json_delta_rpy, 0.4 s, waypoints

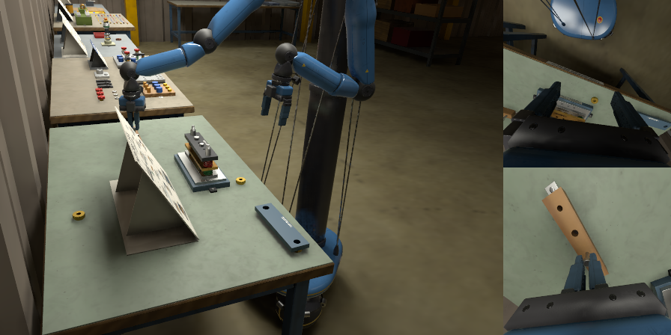R 626 -350 75, 0 0 -100, -84 55 0, 12. L 294 114 201, 11 -5 -99, 6 100 -4, 94. Base. Camera 1240 1159 691, -57 -69 -44, -79 61 5

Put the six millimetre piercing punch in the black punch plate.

{"right": {"position": {"x": -2.4, "y": 17.0, "z": 56.3}, "rotation": {"roll": -0.3, "pitch": -0.2, "yaw": 1.0}, "grip": 0.00}, "left": {"position": {"x": -0.5, "y": 0.0, "z": 0.1}}, "base": {"forward": -0.2, "left": -0.1, "turn_left": 0.0}}
